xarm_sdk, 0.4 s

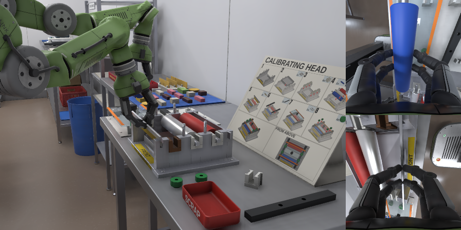R 381 -13 94, 29 0 -96, -96 0 -29, 0, tips 19 -9 146, 18 5 145, -18 5 145, -18 -9 145. L 438 286 141, -21 1 -98, 98 0 -21, 36, tips 19 25 146, 18 -27 146, -18 -27 146, -18 26 145. Base. Camera 98 -925 381, 36 89 -27, 93 -38 0
right.set_servo_cartesian([381.1, -13.3, 94.5, -162.9, -0.1, -90.3])
right.set_gripper_position(0)
right.move_thumb(18.6, -9.1, 145.7)
right.move_index(18.4, 5.1, 145.0)
right.move_middle(-18.4, 5.0, 145.0)
right.move_ring(-18.4, -9.3, 144.7)
left.set_servo_cartesian([438.0, 285.7, 141.0, -167.9, -0.2, 89.7])
left.set_gripper_position(244)
left.move_thumb(18.9, 25.5, 145.8)
left.move_index(18.4, -26.8, 145.9)
left.move_middle(-18.4, -26.7, 146.0)
left.move_ring(-18.4, 25.6, 145.5)
base.move(0.0, 0.0, 0.0)

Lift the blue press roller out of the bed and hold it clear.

right.set_servo_cartesian([383.3, -13.2, 87.8, -170.8, -0.2, -90.3])
right.move_thumb(18.5, 16.6, 130.0)
right.move_index(18.4, -27.9, 122.0)
right.move_middle(-18.4, -27.2, 122.9)
right.move_ring(-18.4, 25.4, 121.2)
left.set_servo_cartesian([437.7, 285.9, 143.0, -167.9, -0.3, 89.7])
left.set_gripper_position(144)
left.move_thumb(18.8, -10.1, 128.0)
left.move_index(18.4, 22.3, 117.0)
left.move_middle(-18.4, 22.3, 117.0)
left.move_ring(-18.4, -21.0, 117.7)
base.move(-0.1, 0.1, 0.0)
